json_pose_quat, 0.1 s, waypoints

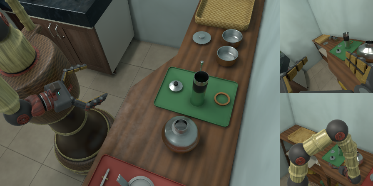R 431 -34 284, 49 80 -34, 75 -59 -31, 132. Base. Camera 815 -412 930, -27 47 -84, 94 31 -13
{"arm": {"position": [0.431, -0.034, 0.284], "rotation": [0.360, -0.770, -0.276, -0.450], "gripper": 0.132}, "base": [0.000, 0.000, 0.000]}

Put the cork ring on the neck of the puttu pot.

{"arm": {"position": [0.430, -0.033, 0.283], "rotation": [0.359, -0.769, -0.277, -0.450]}, "base": [0.045, 0.014, 0.000]}
